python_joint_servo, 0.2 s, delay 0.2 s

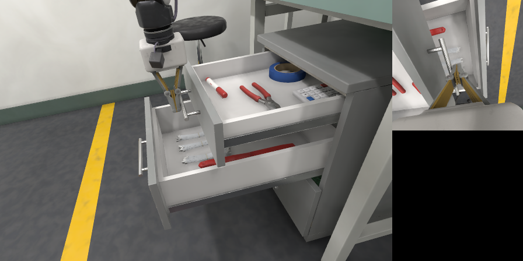R joints 22 81 73 0 22 -22, 569 -226 203, 6 -2 -100, 0 100 -2, 0. Camera 18 -207 510, 80 -9 -59, -20 -97 -12
arm.servo_j([0.391, 1.420, 1.270, 0.002, 0.386, -0.392])
arm.gripper.move(0.000)

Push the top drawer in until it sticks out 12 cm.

arm.servo_j([0.515, 1.485, 1.078, 0.005, 0.512, -0.518])
